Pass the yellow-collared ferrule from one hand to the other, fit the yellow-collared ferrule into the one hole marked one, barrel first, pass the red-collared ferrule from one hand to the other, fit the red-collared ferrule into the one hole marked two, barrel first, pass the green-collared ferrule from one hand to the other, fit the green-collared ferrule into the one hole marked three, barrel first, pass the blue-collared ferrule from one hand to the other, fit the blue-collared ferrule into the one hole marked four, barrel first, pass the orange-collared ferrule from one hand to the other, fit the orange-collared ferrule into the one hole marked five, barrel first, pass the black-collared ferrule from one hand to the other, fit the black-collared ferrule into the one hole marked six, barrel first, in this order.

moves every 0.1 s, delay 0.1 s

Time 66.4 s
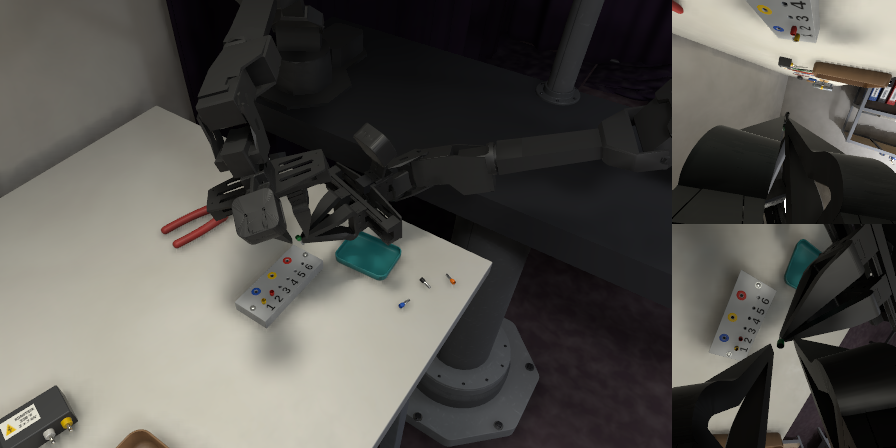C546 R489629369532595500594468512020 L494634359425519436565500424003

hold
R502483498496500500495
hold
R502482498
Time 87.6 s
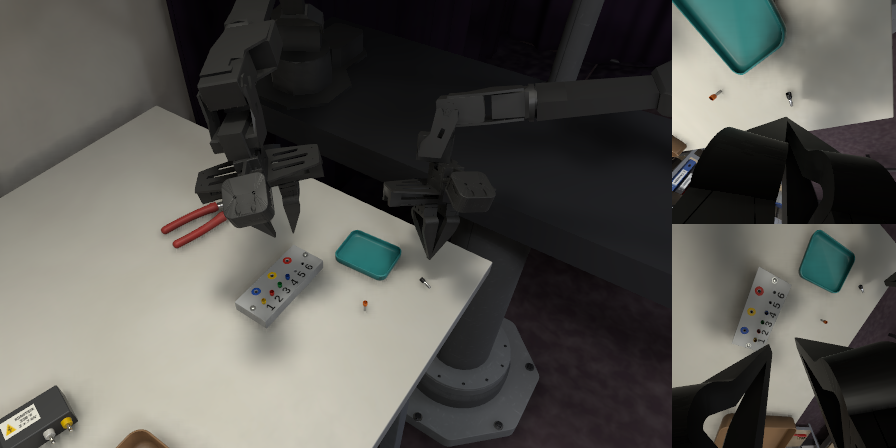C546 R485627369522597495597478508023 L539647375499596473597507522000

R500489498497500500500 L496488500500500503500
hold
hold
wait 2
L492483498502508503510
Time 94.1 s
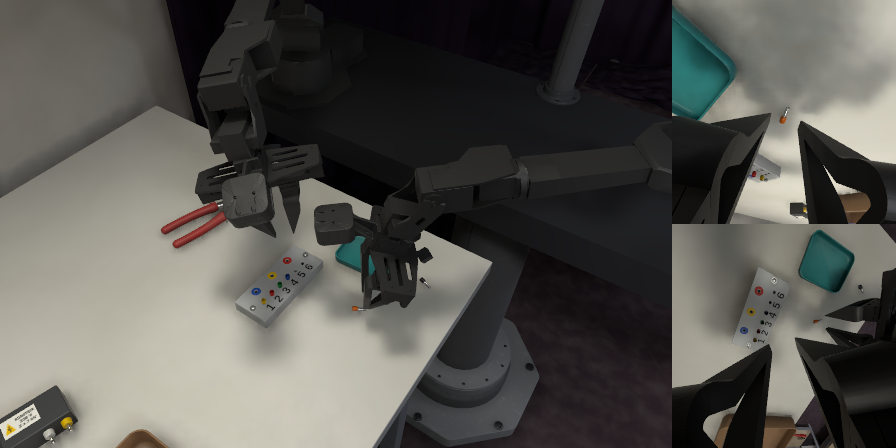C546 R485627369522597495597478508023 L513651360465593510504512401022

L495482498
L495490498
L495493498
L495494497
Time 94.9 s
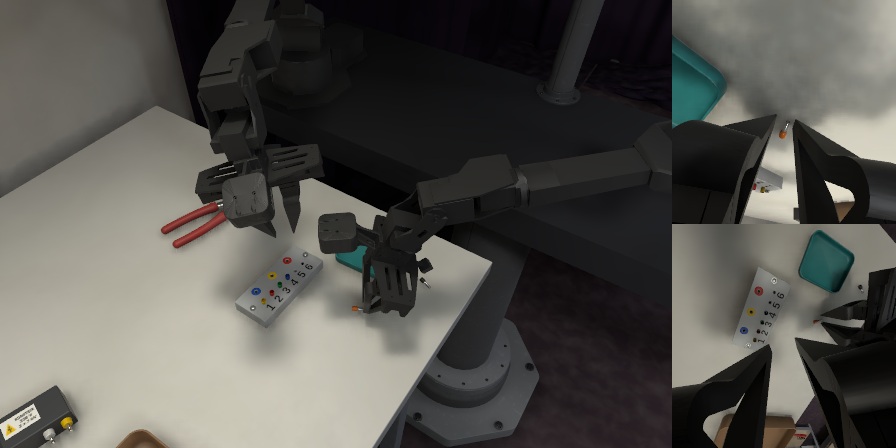C546 R485627369522597495597478508023 L513656360463593510503512401017

L496488498500499503495
hold
hold
hold
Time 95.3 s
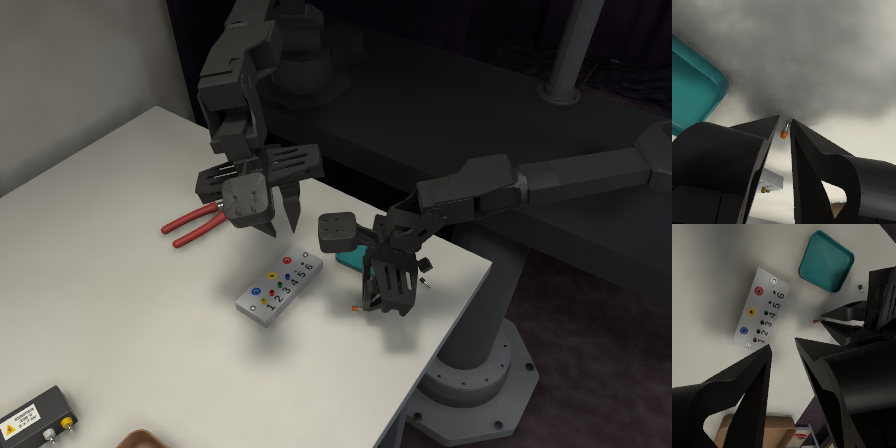C546 R485627369522597495597478508023 L513656361463592510503512401012

L496488496500499503488
hold
L497488494
hold
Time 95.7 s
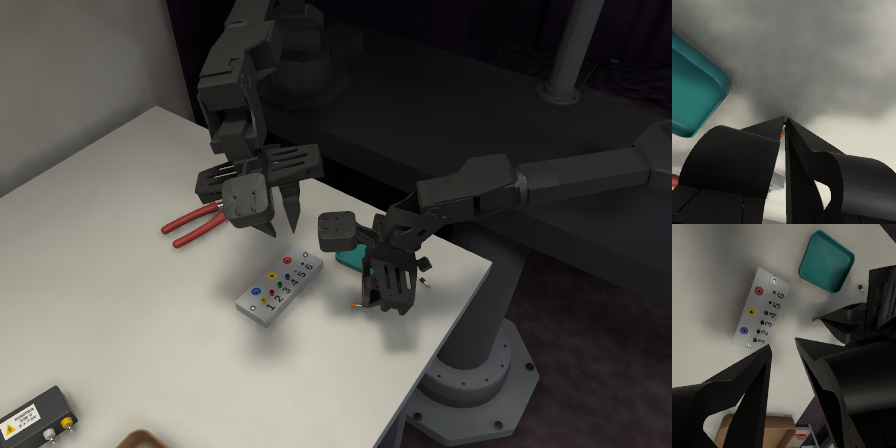C546 R485627369522597495597478508023 L512656361463592510503512401003

hold
hold
L497488495500499502510
hold
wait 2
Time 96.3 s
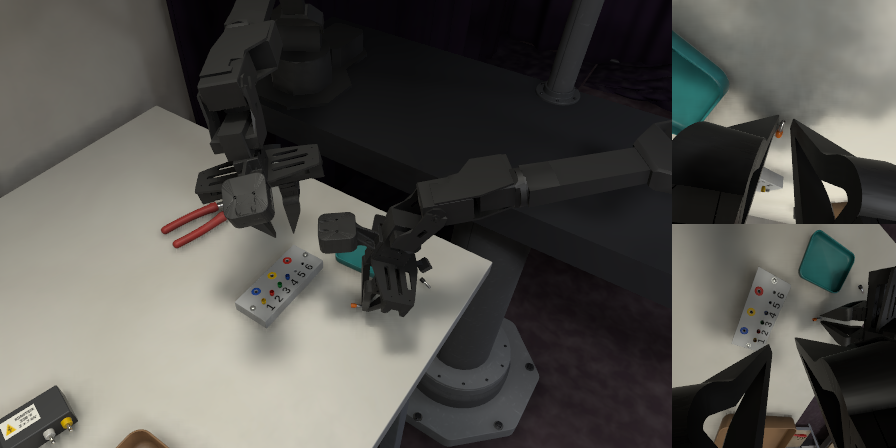C546 R485627369522597495597478508023 L513656361463592510503512401013

L496487497
L494486497
L492485497
L490487497
L490489497
L492491498
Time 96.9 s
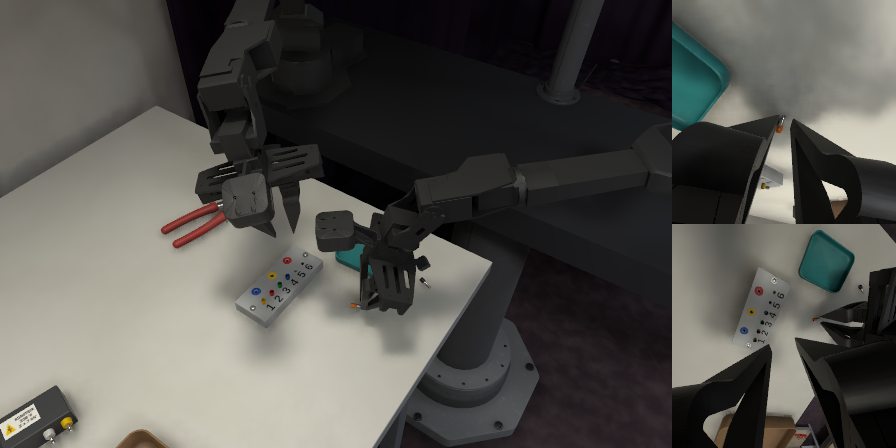C546 R485627369522597495597478508023 L512655361463592510503513401013

L493492498
L495494498499500502500
L496495498
hold
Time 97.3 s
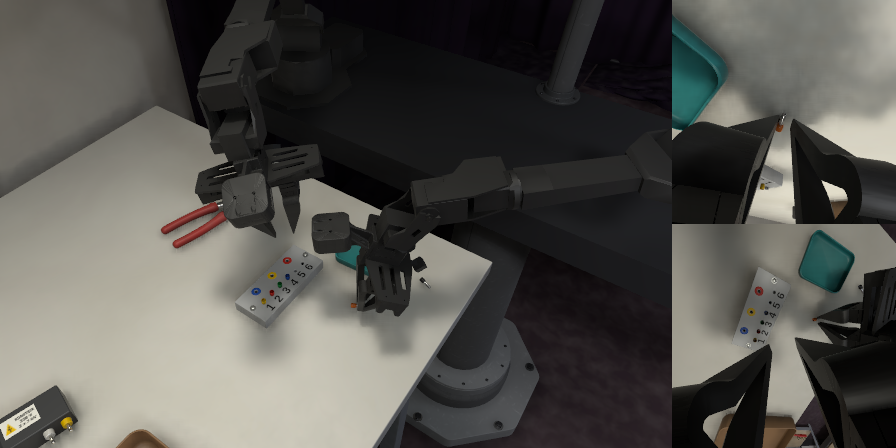C546 R485627369522597495597478508023 L511656360463592510503512401013

hold
L496489500
L496487500
L496488501500500501500
L497490500
L496492500
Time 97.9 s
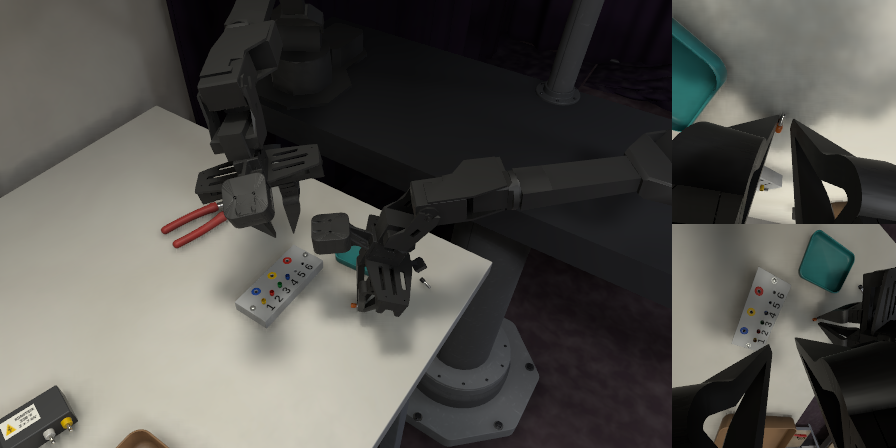C546 R485627369522597495597478508023 L511655361464593510504512401013

L496492500
L496492500500500502487
hold
hold
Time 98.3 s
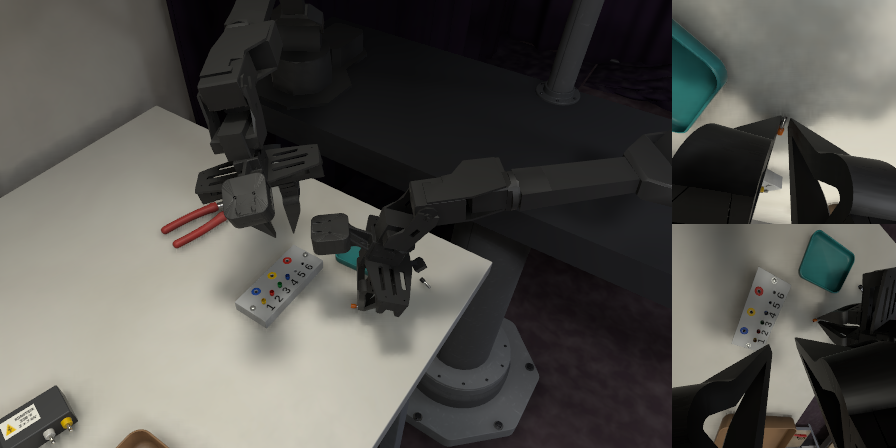C546 R485627369522597495597478508023 L511656361464593511503512401003

hold
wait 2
R499486498495502493500 L495470498500500504500
R498486498493503485500 L492450500500501506500
R494492499494505479500 L488437503500501511500
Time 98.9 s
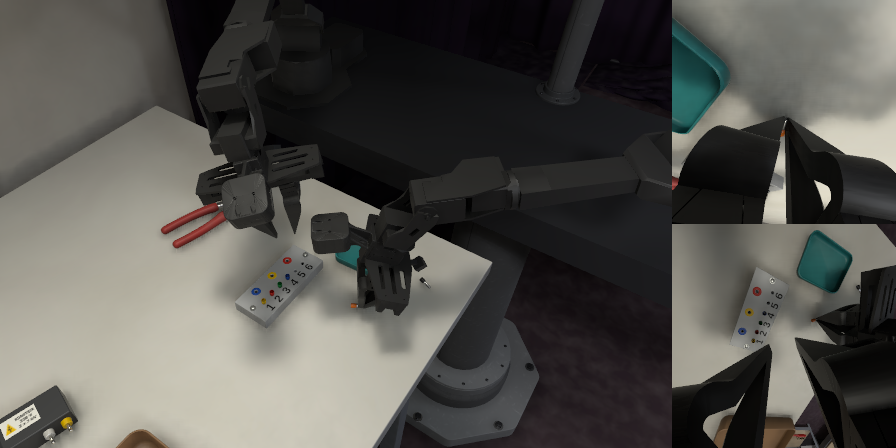C546 R486628369528596495596472508023 L512655361465593511503513401003

R491495499495507477500 L481428506499501516500
R492494499495507476500 L476428507498500522500
R495495498495506475500 L474438510498499524500
R497496498495505475500 L473446510497499526500
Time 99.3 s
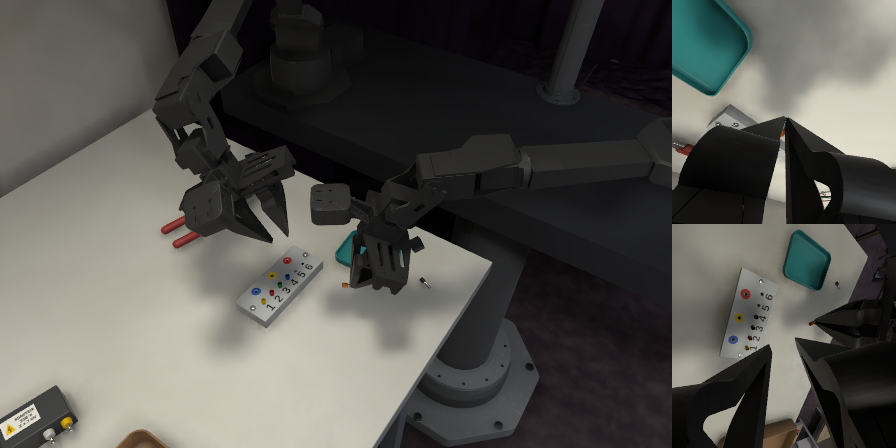C546 R483629369551585489586449503023 L506642362452587510502512401003

R496498499497505475500 L472452509497499526500
R496499499498505475500 L470461507497499524500
R496500500498505474500 L468471506497499522500
R498500500498504474500 L470478504
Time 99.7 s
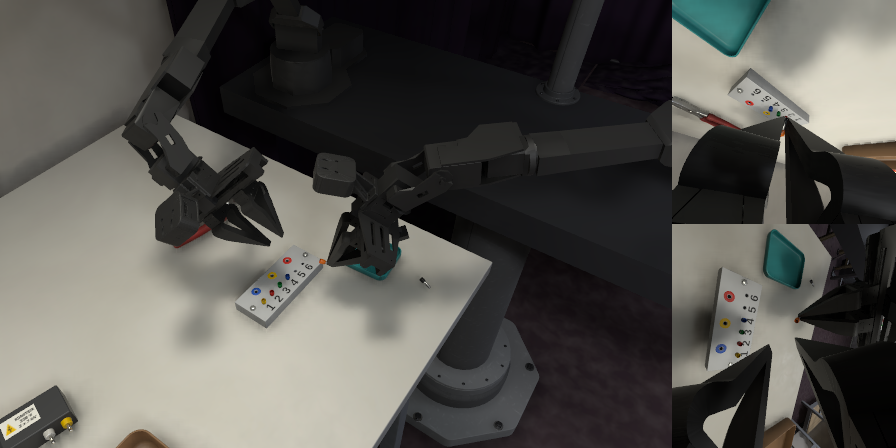C546 R481630369572568484569427500023 L498636365434575507501510400003

R500501500498504475500 L473486504499500510500
R506503499498503481500 L480491503
R511504498498502487500
R512502497
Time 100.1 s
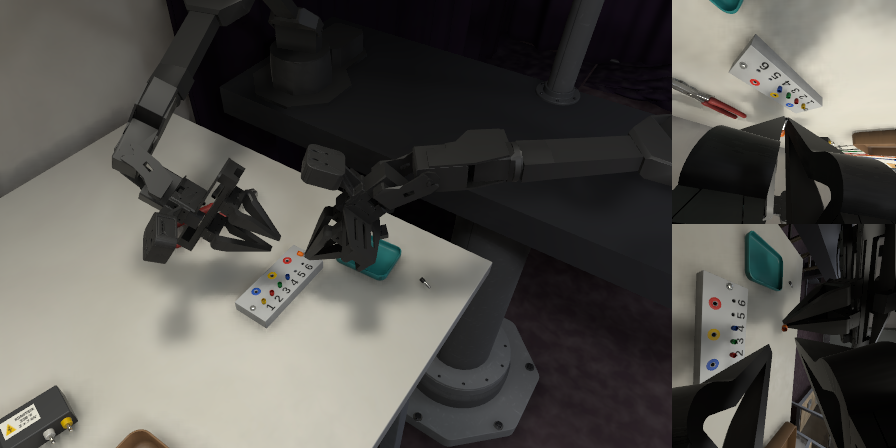C546 R482633369584550481551414498023 L492637365429570506500509400003

hold
R505496498
hold
hold
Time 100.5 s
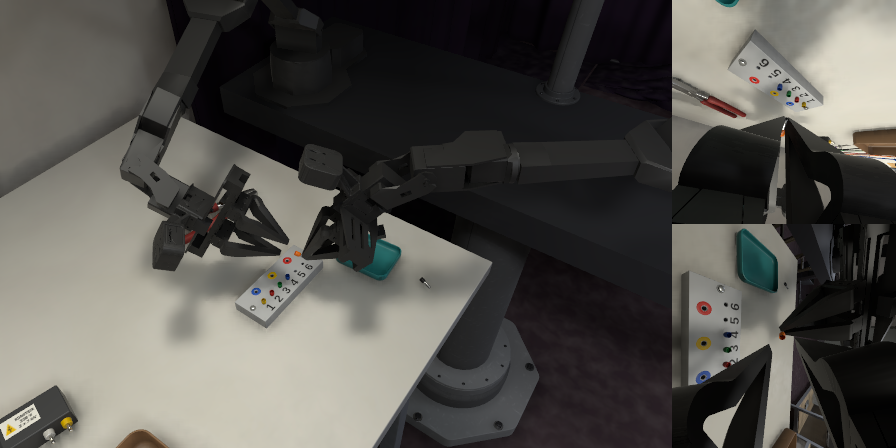C546 R484634369585548481549413498023 L492636365429570506500509400003

hold
hold
R506498497498501500497
R511501496
R514502496
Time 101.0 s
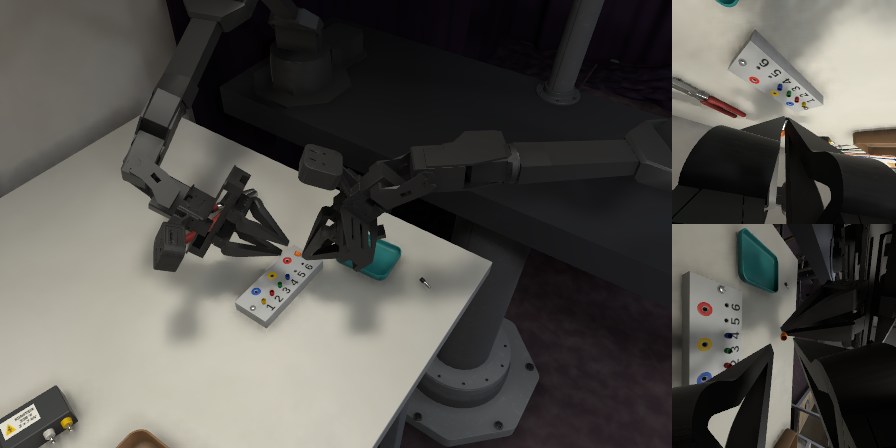C546 R484635369585548480549413497020 L492636365429570506500509400003

R515501497
R512499498
R507497498
R504495498
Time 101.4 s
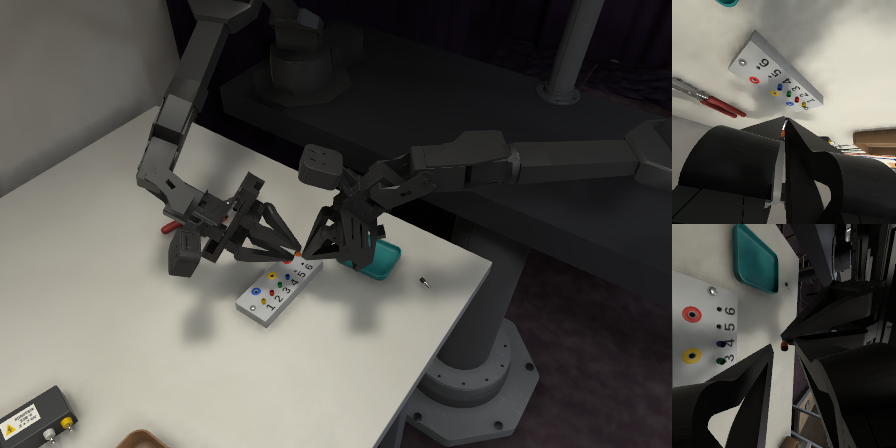C546 R488637369585548480549413498020 L492636365429570506500509400003

R502494498
hold
R502493498498500499496
hold
hold
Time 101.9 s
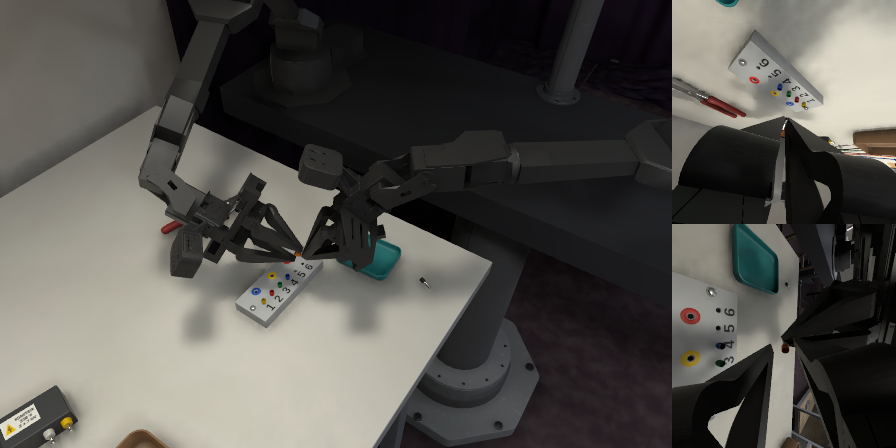C546 R488637369585548480549413497016 L492636365429570506500509400003

hold
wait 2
R501494498498499500484
hold
hold
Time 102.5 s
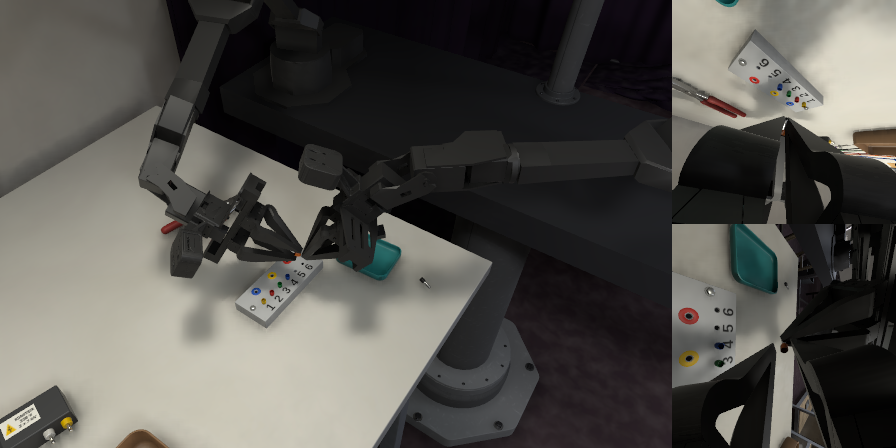C546 R488637369586548480548412497006 L492636366429570506500509400003

R501494498
hold
hold
L497486501500500503513
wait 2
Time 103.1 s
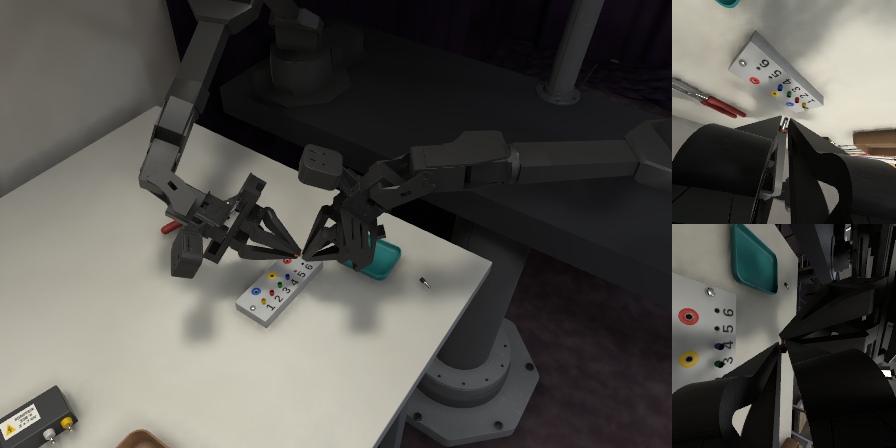C546 R488637369586548480548412497005 L492636366429570506500509400016

hold
R497488497497500502500 L502479501
R489478496496501506500 L511464500499500504500
R486474497495501511500 L521455501498503504500
R487475499494501518500 L529447502495509503500
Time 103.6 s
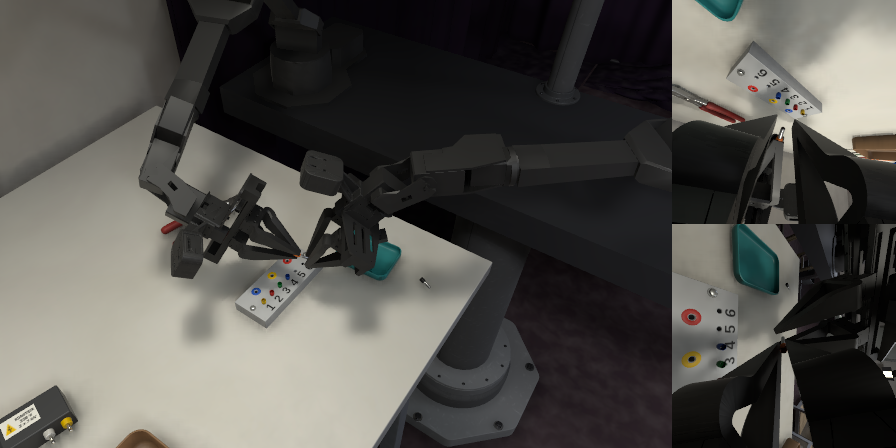C546 R488638370584550481550414496005 L494640366432573506500509400016

R492477500493501523500 L533455503494514500511
R498483502495501525500 L536474502493517496500
R504487502496500526500 L536485500494518495500
R504488502496499526500 L534486500495518495500
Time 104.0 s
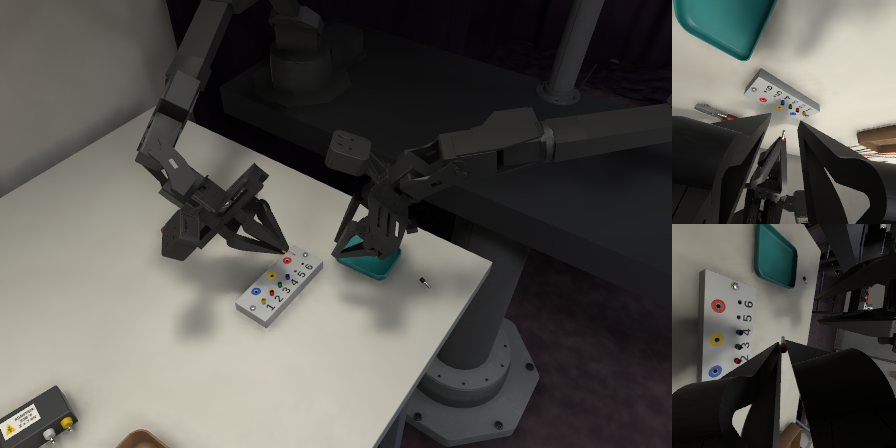C546 R485637370571568479569427497005 L505635367437577512483501401027

R503488501495499526500 L533485501495519496500
R501488501495499526500 L531485503496519496500
R500488501495499526500 L531485504496520496500
R500488502495499527500 L530486504497521497500
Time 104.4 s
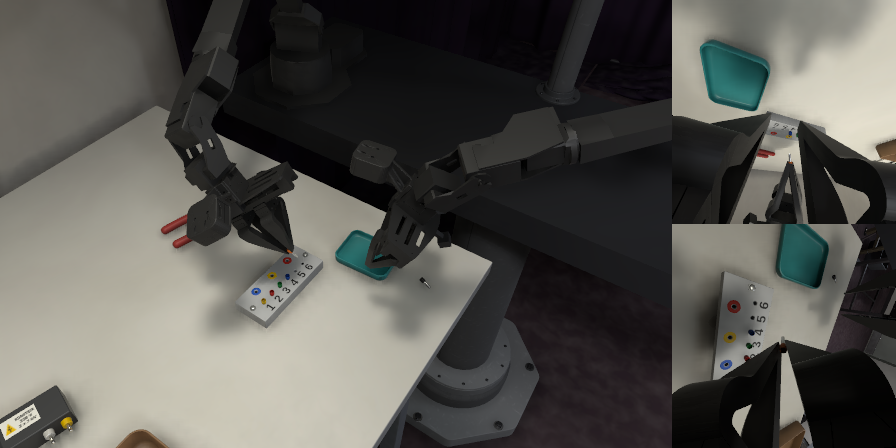C546 R486639372549584479586449498005 L517639368449584520461498408027

R500488501496499527500 L530486503498521497500
R500488501496499527500 L529487501499521498500
R499491500496498526500 L529489501499520498500
R499495501496498526500 L529490501500521499500
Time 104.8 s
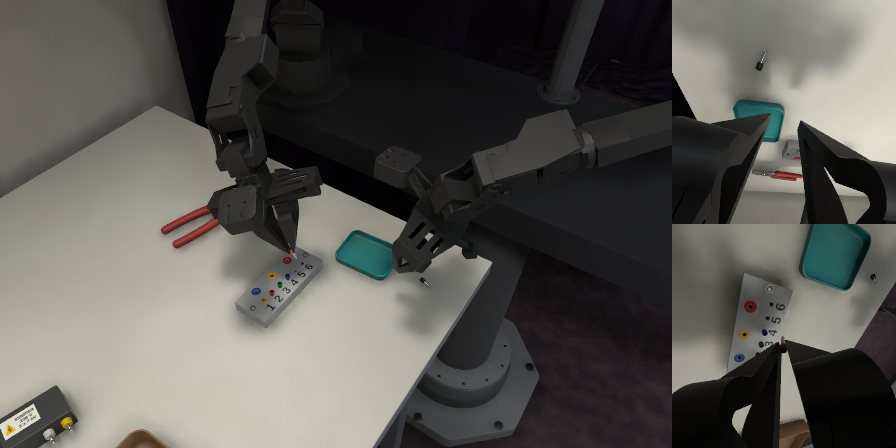C546 R486641374523595480597476498005 L528642369462588529439500421027

R499501500497498522500 L525497502500518499500
R499510499498498515500 L517507502501513499500
R500511498498498508500 L509509502501507499500
R498510498 L503506502
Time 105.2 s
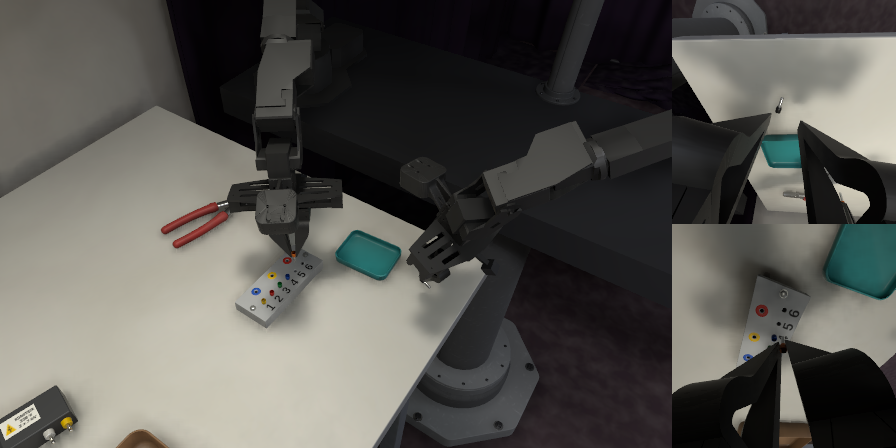C546 R486645374502598480600498500005 L536646370472589536424502435027

R498505499
R499499499499500501500
hold
hold
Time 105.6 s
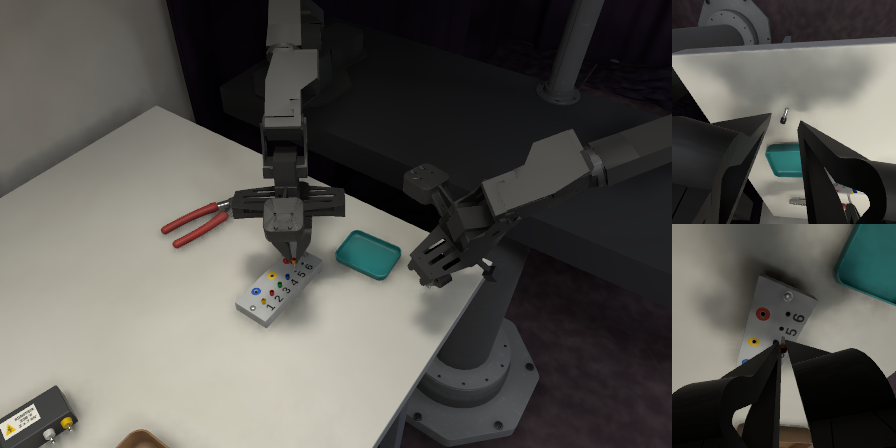C546 R485648375500598480600500501005 L536648370474589537423504436027

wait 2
R501499500 L494498502500500501491
R501502501 L490501504
R500503501 L488503504
R500503501 L488502505
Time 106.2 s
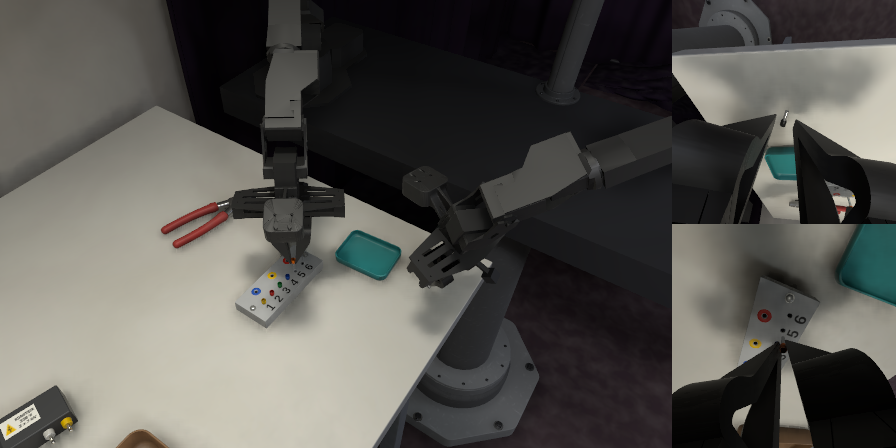C546 R485649375500598480600500501005 L536650371474589537424504435018

R500502500 L490501504
R499502499 L492500503
L493499501
R500500498 L494499501500500502495
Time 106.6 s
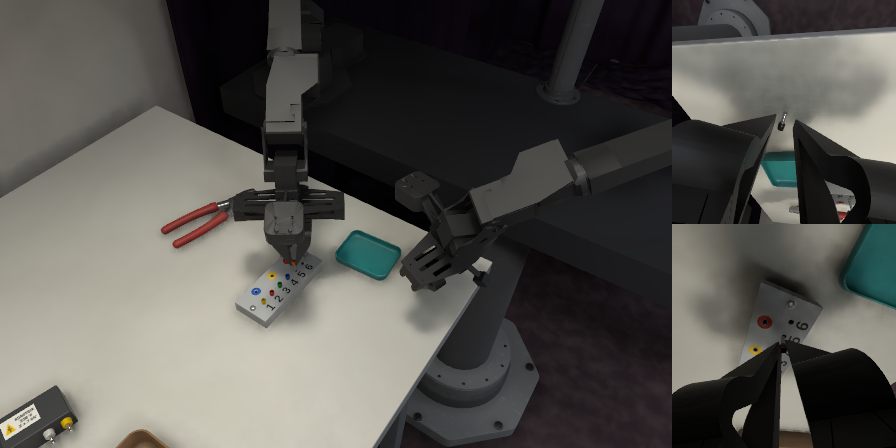C546 R485651376500598480600500501005 L534653372475590537423505436018

R501500498 L495497501
R501501498 L495496500500500502486
R500501500
R499500501500500500500
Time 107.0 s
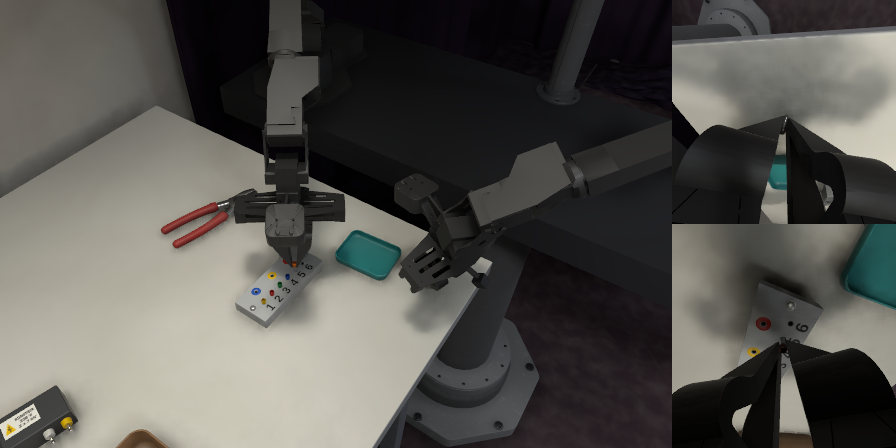C546 R486652376500598480600500501005 L534654372475589537424505436003

R498500501
R497500500
R498501499
R499502499 L496496501
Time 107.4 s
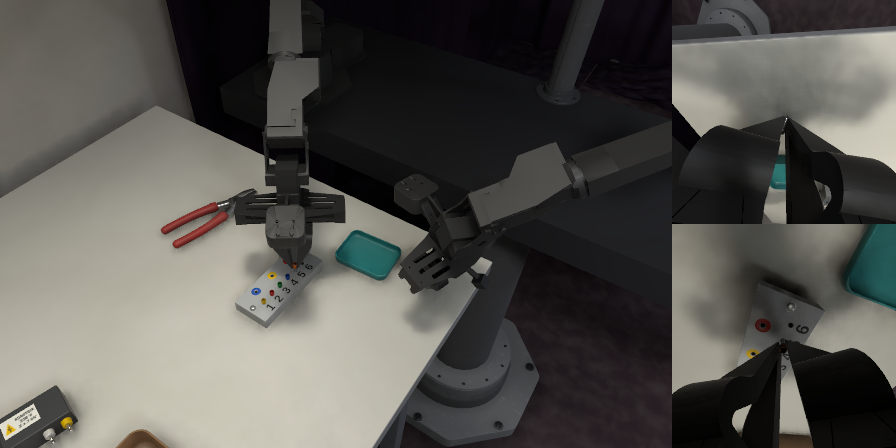C546 R486652376500598480600500501005 L534654372475589537424505436003

R499501499
R499501499
R499502499
R498503499
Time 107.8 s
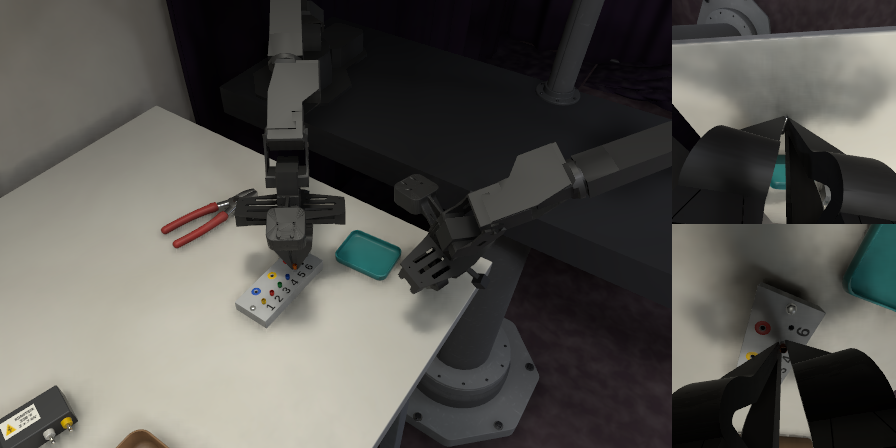C546 R486653376500598481600500501005 L534654371475589537424505436003

hold
hold
hold
R498497496
R497495494
